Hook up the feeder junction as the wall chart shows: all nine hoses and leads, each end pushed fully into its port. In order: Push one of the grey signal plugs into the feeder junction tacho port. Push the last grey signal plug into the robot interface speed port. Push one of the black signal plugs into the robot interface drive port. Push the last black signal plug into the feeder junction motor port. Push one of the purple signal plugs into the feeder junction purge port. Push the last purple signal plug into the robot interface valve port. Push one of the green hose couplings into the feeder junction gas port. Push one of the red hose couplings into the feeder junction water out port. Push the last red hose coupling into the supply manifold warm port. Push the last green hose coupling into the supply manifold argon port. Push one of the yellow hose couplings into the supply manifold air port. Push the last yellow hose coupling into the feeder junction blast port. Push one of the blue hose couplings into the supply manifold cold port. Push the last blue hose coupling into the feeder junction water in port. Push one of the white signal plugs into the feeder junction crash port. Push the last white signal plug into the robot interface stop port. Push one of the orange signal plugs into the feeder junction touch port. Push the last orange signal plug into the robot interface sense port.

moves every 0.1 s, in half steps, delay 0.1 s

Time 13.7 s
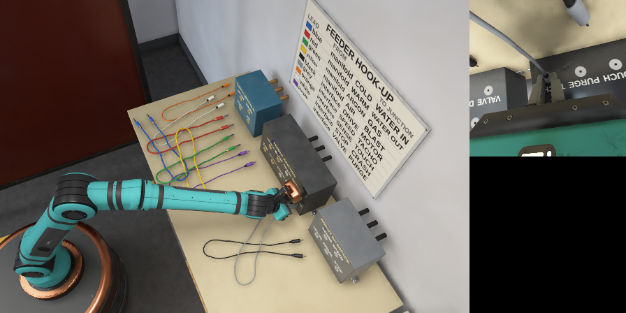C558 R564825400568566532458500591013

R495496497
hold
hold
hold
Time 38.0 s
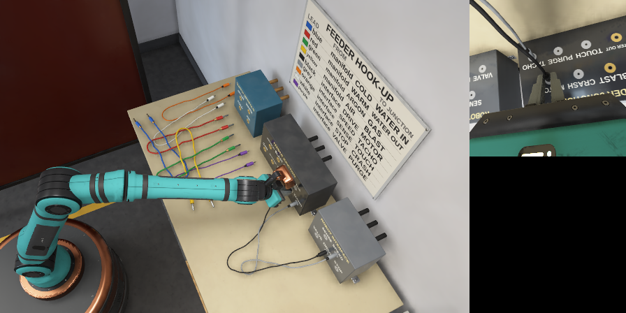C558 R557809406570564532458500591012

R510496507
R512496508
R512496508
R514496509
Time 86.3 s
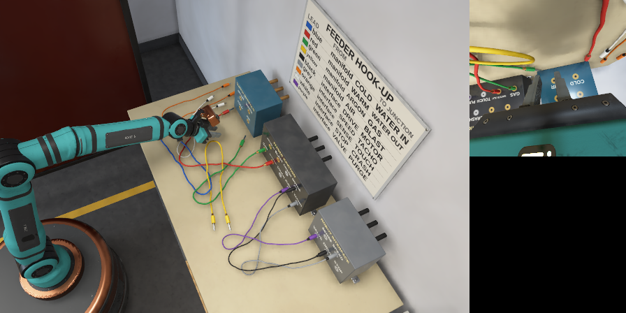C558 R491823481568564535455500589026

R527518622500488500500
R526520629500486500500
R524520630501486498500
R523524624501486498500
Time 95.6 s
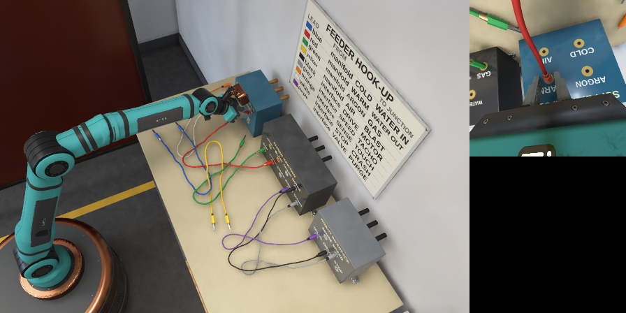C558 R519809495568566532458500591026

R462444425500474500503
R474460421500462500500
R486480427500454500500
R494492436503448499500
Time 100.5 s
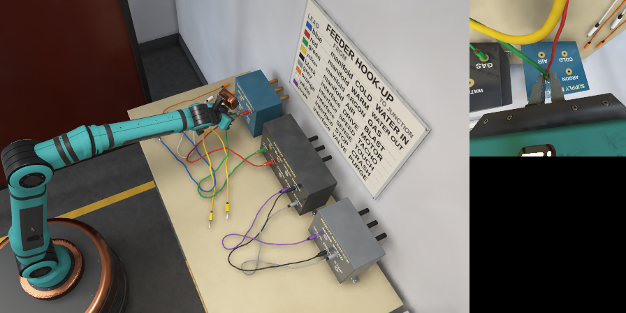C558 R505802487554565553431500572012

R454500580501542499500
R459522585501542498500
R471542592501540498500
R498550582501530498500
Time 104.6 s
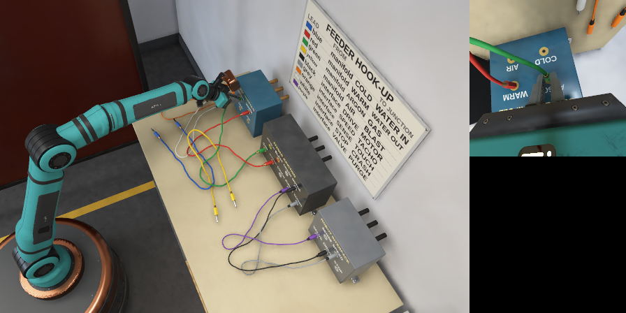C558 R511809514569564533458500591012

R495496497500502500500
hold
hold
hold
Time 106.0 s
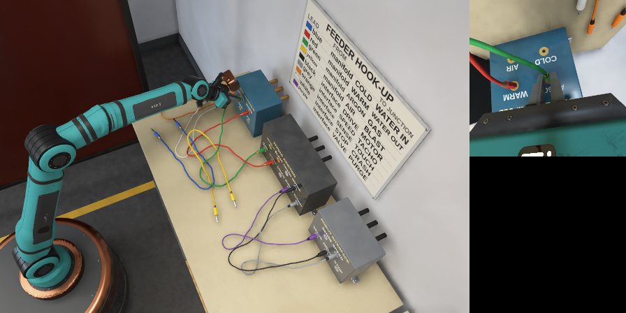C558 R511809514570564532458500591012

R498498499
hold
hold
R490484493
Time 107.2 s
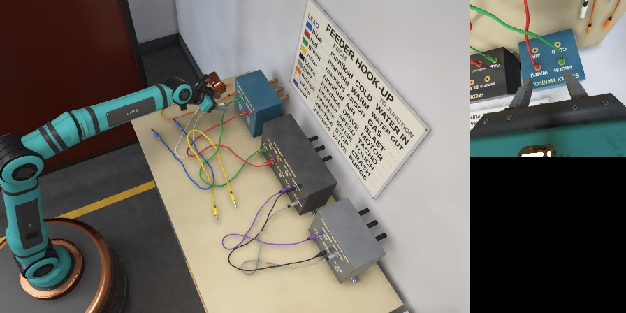C558 R495793492568565532458500591070

R424442346496500509528
R424442345496500509500
R425442344496502509500
R425442348
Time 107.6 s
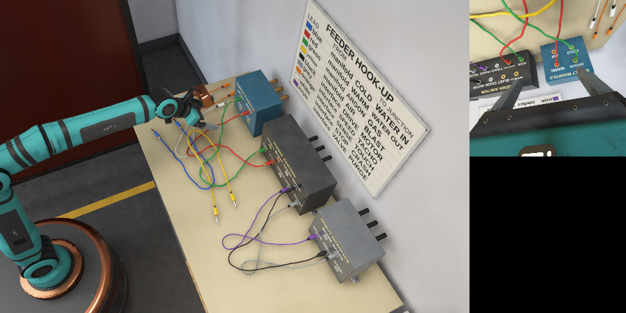C558 R484784469565569531458499591109

R429444354495500506500
R438452372
R450460398
R466474431
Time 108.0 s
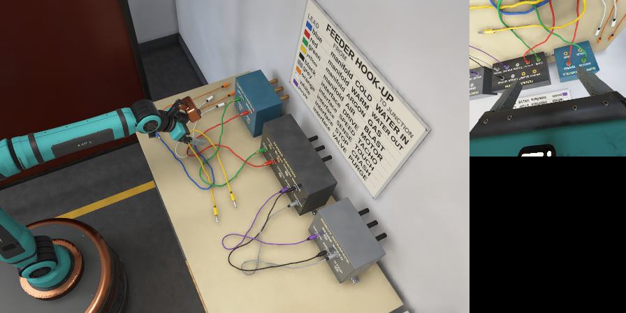C558 R473776447563571530458500591109

R480484462499502502500
hold
hold
R497496497
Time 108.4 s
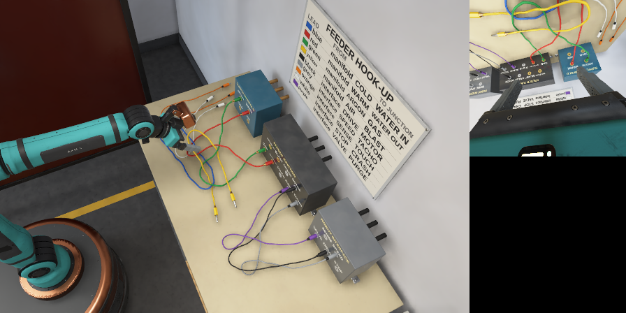C558 R470774440563572529458500591109

hold
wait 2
R513516495
R531536490500502500500
R554562483500512500500
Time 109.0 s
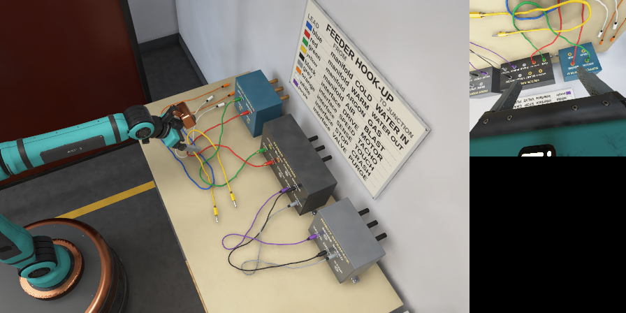C558 R471774440563572529458500591109

R567578478501528498490
R567578477501546498500
R560568474500560496473
R552556477500570494500
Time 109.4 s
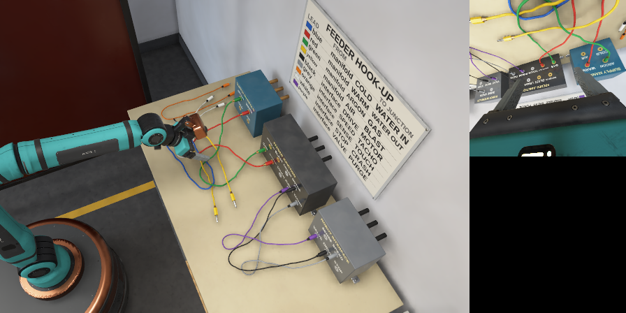C558 R481786436567572519473499596089

R545548476499576494471
R542544476499580492500
R539542476498582492479
R536540474497582492500
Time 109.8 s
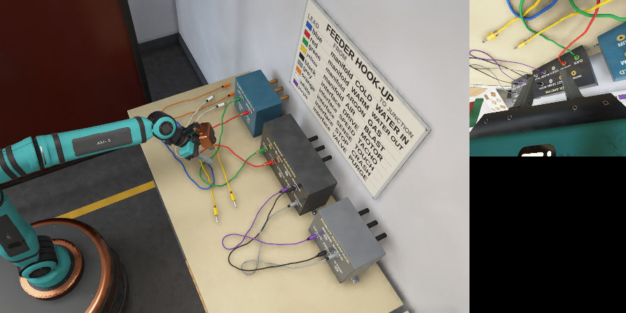C558 R488795433570571492512500599038

R534540476497582492497
R533540476496582493500
R531542476495584493500
R531544477495584496500
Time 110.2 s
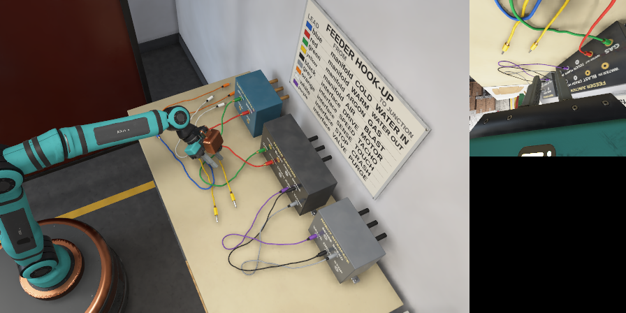C558 R494802429562568462552500585028

R530546477495584496500
R530548477495580497500
R530550479494576497500
R530548483494566498500
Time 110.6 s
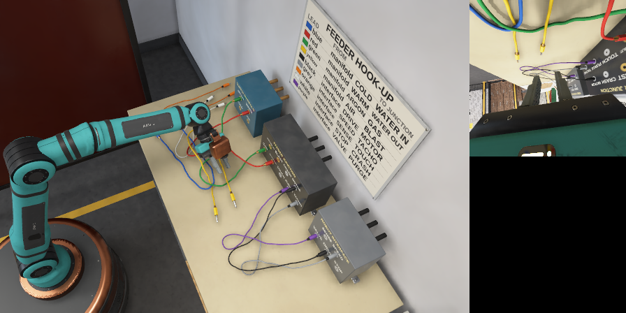C558 R499809425542566438583499555028

R527542486496552500500
R518528491496534500500
hold
hold
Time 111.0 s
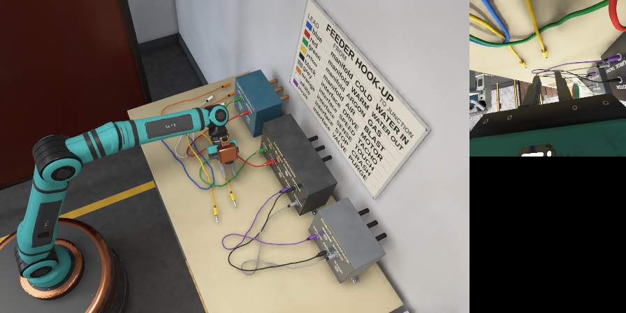C558 R503816423523565427595500531028

hold
R498498499500502500500
hold
R501498498
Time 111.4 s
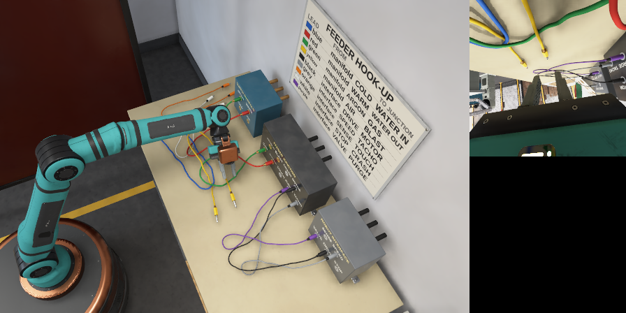C558 R504816423522564427596500529028

R504500480
R511504455500500500497
R518528434
R520558427
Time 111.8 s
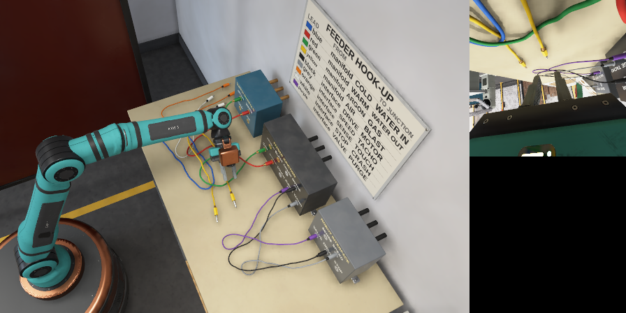C558 R505817419522564427596500529025

R517582442
R508592465
R501580488
R497564497
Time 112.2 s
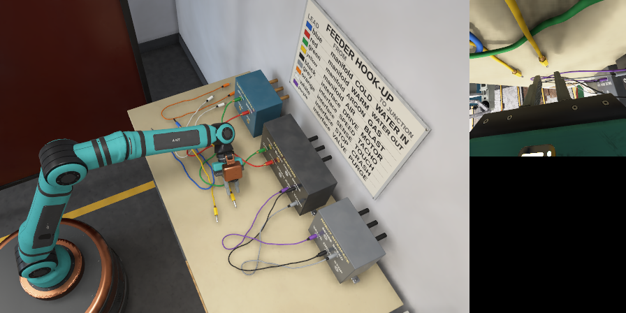C558 R508829411521565427596501529025

R496538501
hold
hold
hold
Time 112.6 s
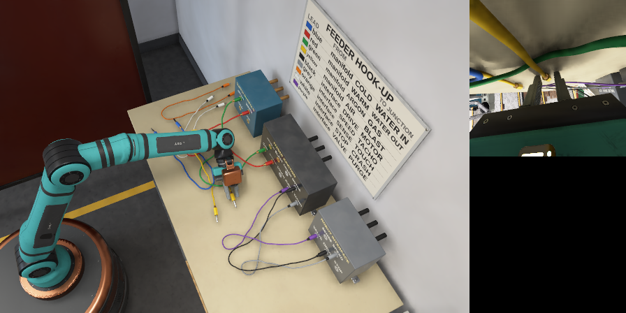C558 R507836411522564427596500529025

R498498499500500500475
hold
hold
hold
hold
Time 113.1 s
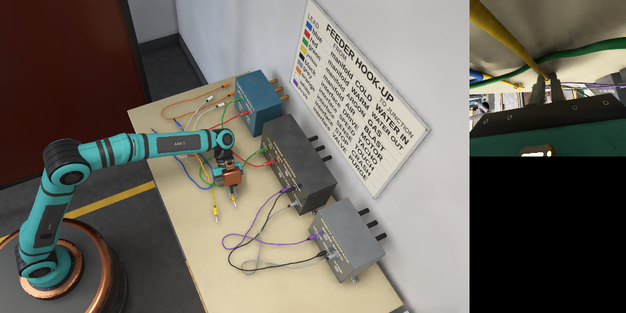C558 R507836411522564427596501529012

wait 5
R497470503500498500500
R497440510500494500500
R498398529501478498500
R501370551499458497500
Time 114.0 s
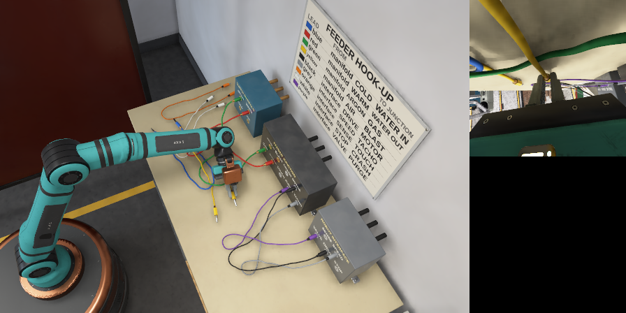C558 R507832412523564427595501530012

R506368582499438497500
R508382609497424497500
R510410628497416496500
R510432641498414496500
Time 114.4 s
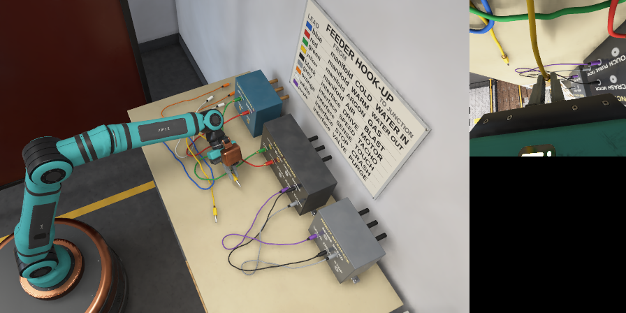C558 R509813424545564437581501558012

R507452644500412497500
R508466647500412497500
R505472646500412497500
R502474649501412497500
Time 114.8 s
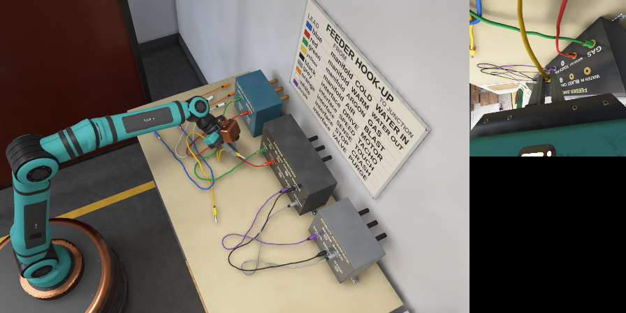C558 R510806446569562463547501588012

R502476651503412497500
R500482654503412497500
R502520640504412497500
R505566624504414496500
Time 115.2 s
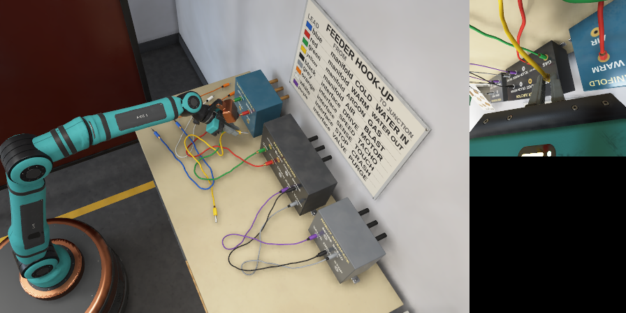C558 R511802469579562497503501600012

R507612596502424496500
R507630578503438496500
R500612566502458499500
R492580559
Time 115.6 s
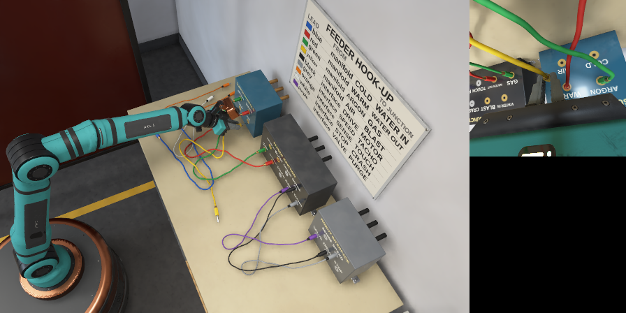C558 R512818485575560528464501593012

R491542544
hold
hold
hold
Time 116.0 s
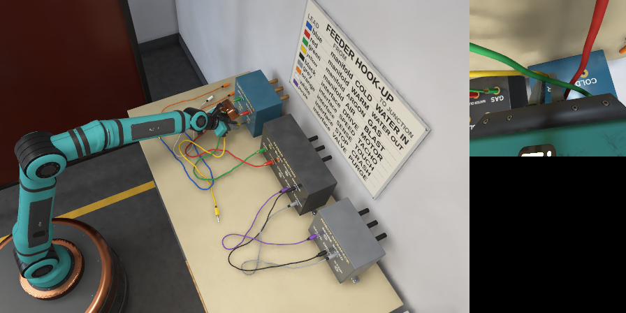C558 R511826491572560534458500591012

R497500501
hold
hold
hold
hold
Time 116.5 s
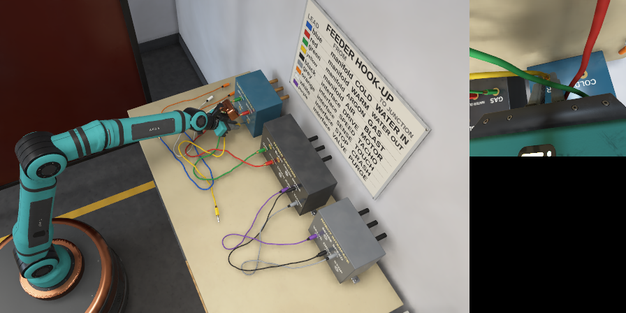C558 R511826491572560534458500591012

hold
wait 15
R501496503501500498500
R506494505
R510496507
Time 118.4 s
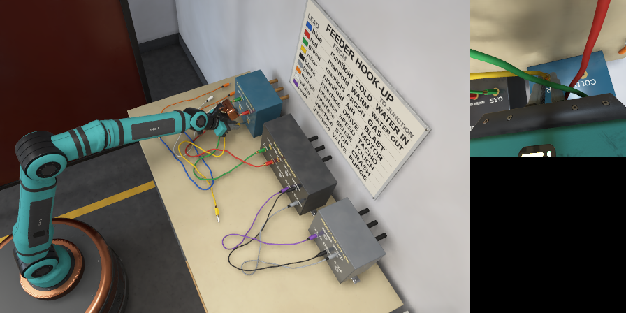C558 R511826492572560534458500591012

R513496506
R513496506
R511496505
R511498505
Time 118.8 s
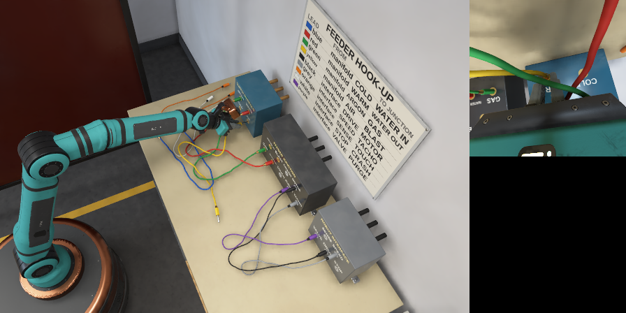C558 R513826493573560534458500591012

R511498505
R513498506
R513496506
R514498507
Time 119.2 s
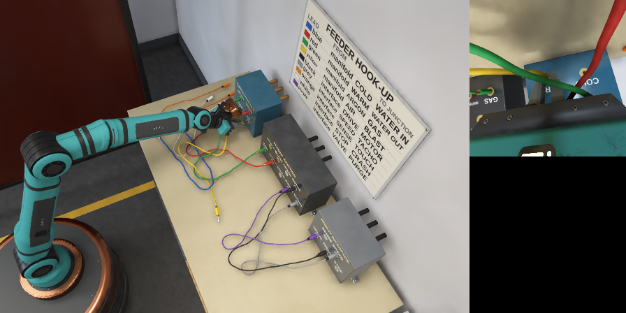C558 R515826494573560534458500591012

R513496506
R514498507
R516498508
R516498508
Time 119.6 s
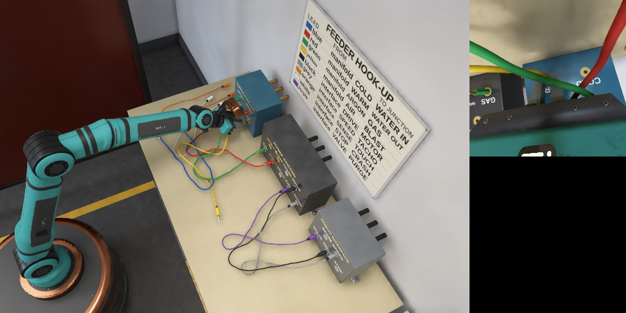C558 R517826494573560534458500591012

R514498507
R518498508
R520498509
R524498511
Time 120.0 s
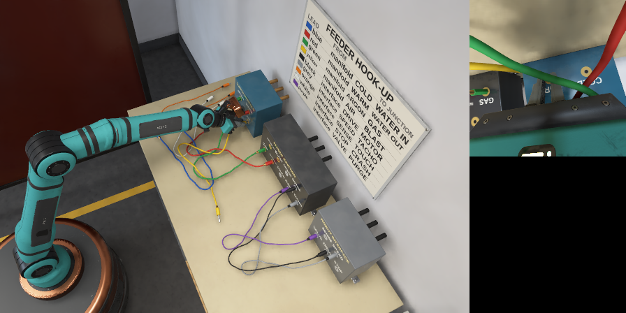C558 R518826495572560534458500591012

R525498512
R522498510
hold
R505498503
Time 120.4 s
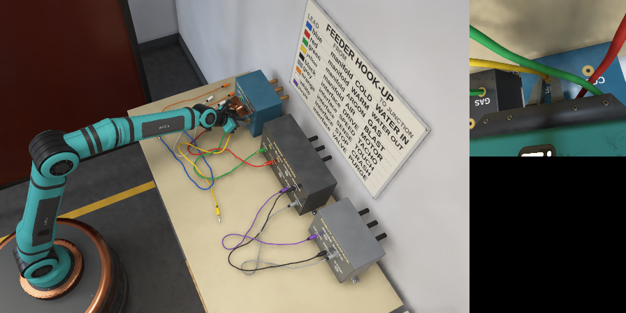C558 R520826496573560534458500591012

R502498501
R496498498
R495498497
R493498497
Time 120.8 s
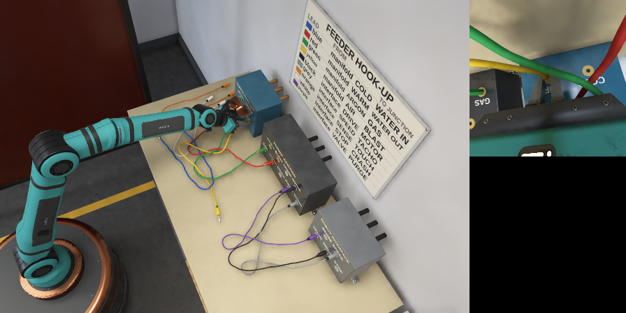C558 R520826496573559534458500591012

hold
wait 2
R498496499500500500500
hold
hold
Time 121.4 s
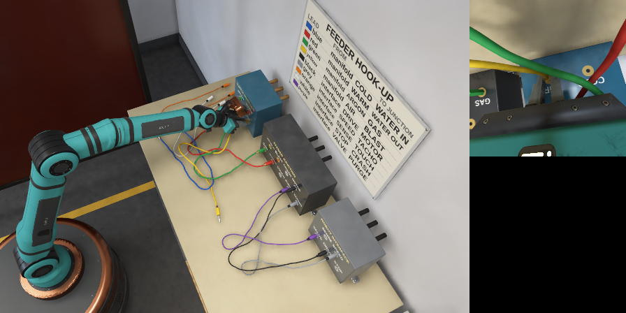C558 R520826496573559535457500590012

hold
R498496499500500500514
hold
hold
hold
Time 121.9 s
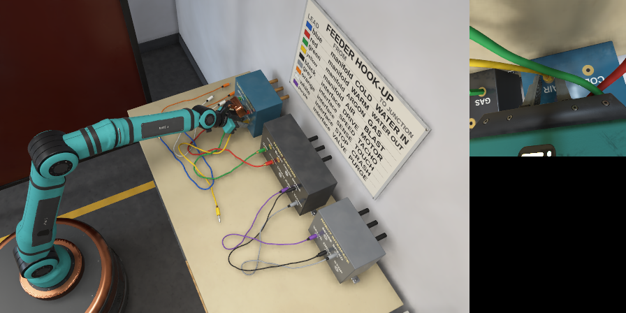C558 R520826496573558535457500590026

R490496498499502502500
R467490486
R440474473
R414448462497504501500
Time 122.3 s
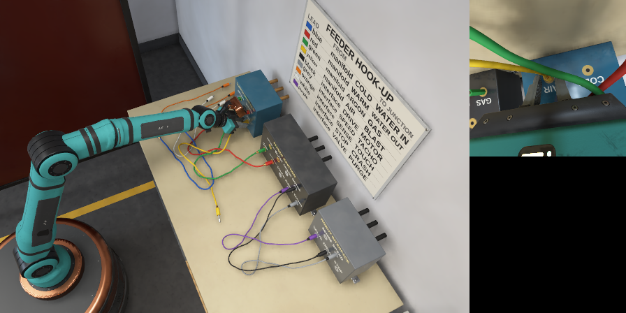C558 R519826495573559535457499590025

R406422456497510501500
R420406458499526502500
R442400463499544502507
R461410453499560502500
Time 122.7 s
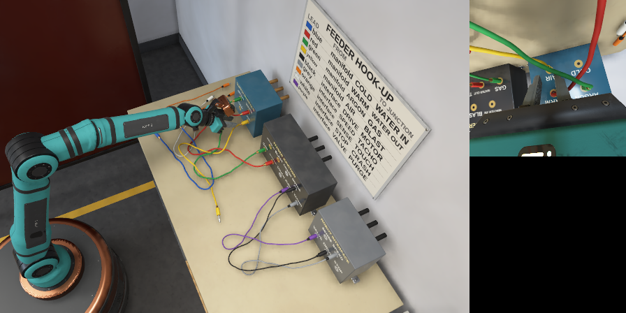C558 R506816489574560531461500592026

R469424438499572502507
R474450417499580502500
R477476403500582502506
R480496397498584502500
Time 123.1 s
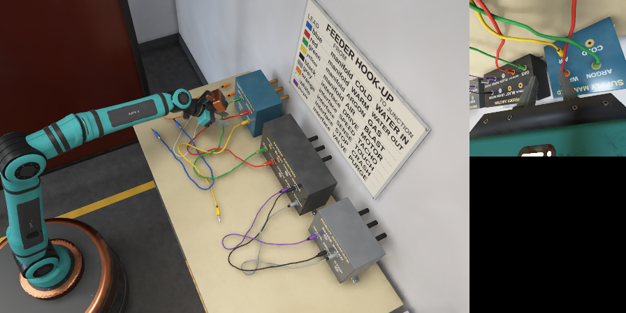C558 R500805481579561505494500600040

R478506397498584502504
R476512401498584502500
R474516401501584502500
R474518403501584502500
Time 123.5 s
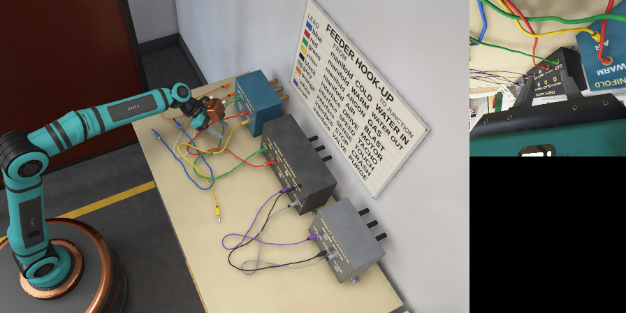C558 R497805465573562471537500593050

R472518401499584503500
R470518399499584503500
R468518398500584503500
R465516394500584503500
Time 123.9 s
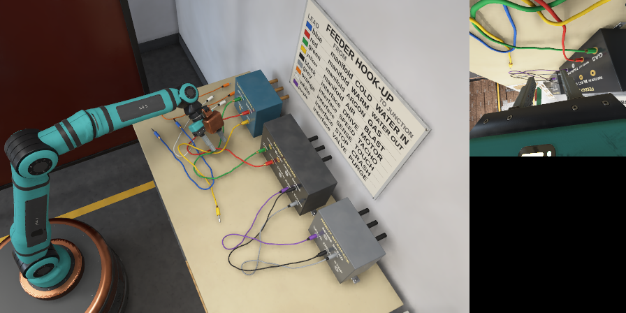C558 R493808450553563444573499568050

R463514393500580503500
R466510399501568503500
R469504412501554503500
R478502435499536502500
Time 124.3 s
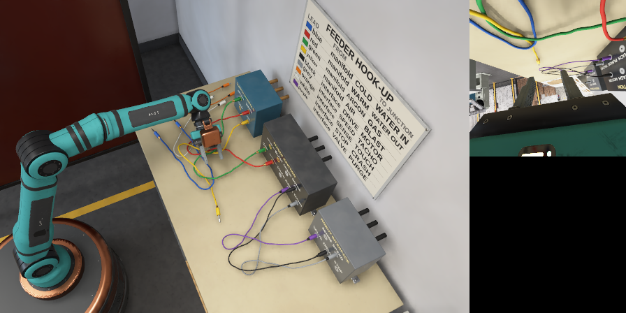C558 R488810434525564427595499532050

hold
R493500484500510502500
hold
R498498498
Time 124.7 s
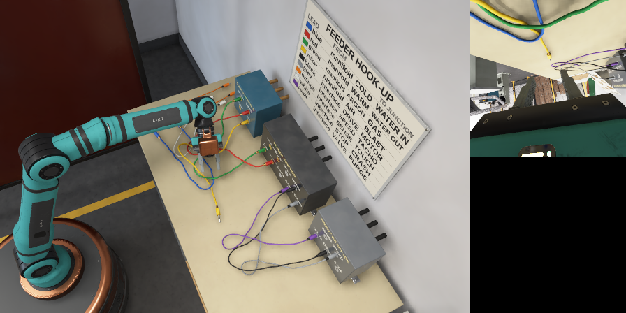C558 R486810427514564424598500518050

hold
hold
hold
hold
